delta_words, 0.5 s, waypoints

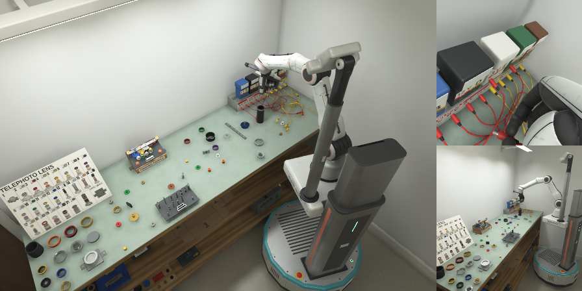R 223 1130 1543, -14 98 -12, 59 18 79, 0, tips 24 53 154, 26 78 156, 9 64 88, -15 61 79, -31 60 72. Base. Camera 2110, -5 72 69, 100 7 0

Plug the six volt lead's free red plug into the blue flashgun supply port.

R left 84 down 39 near 25 tipaway 12 cw 18 tipleft 9t502510495i502491495m500500500r500500500l501500500 B500500500
